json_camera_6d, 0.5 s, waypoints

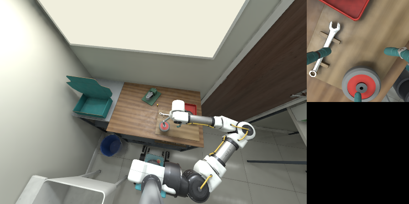R 159 173 899, 1 48 88, -21 86 -47, 117, tips 0 -65 200, 56 32 200, -56 33 200. Camera 970, 0 -49 -87
{"arm": {"position": [0.159, 0.173, 0.899], "rotation": [0.978, 0.176, -0.107, -0.206, 0.858, -0.470], "gripper": 0.117, "thumb": [0.000, -0.065, 0.200], "index": [0.056, 0.032, 0.200], "middle": [-0.056, 0.033, 0.200]}}

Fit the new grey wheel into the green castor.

{"arm": {"position": [0.099, 0.198, 0.887], "rotation": [0.977, 0.187, -0.105, -0.215, 0.851, -0.479], "gripper": 0.117, "thumb": [0.000, -0.066, 0.200], "index": [0.056, 0.032, 0.200], "middle": [-0.056, 0.032, 0.200]}}
